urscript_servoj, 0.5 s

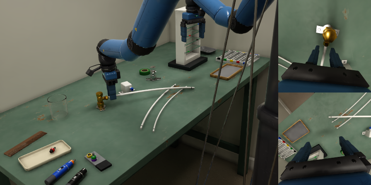R joints -1 31 83 0 -114 1, 603 -210 1088, 0 0 -100, 0 100 0, 94. L joints 3 31 48 1 -80 -104, 605 238 901, 0 -2 -100, 98 -19 0, 36. Torso joints 845. Base. Camera -611 702 1509, 81 -40 -42, -47 -88 -6
servoj([-0.0106, 0.5367, 1.4526, -0.0002, -1.9896, 0.0105]) # right
rq_move(0) # right
servoj([0.0479, 0.5470, 0.8424, 0.0155, -1.3931, -1.8119]) # left
rq_move(156) # left
set_torso([0.845])
set_base([0.000, 0.000, 0.0000])

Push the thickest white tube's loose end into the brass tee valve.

servoj([-0.0011, 0.4821, 1.1556, -0.0013, -1.6346, -1.7517]) # left
set_base([0.000, 0.000, -0.0001])
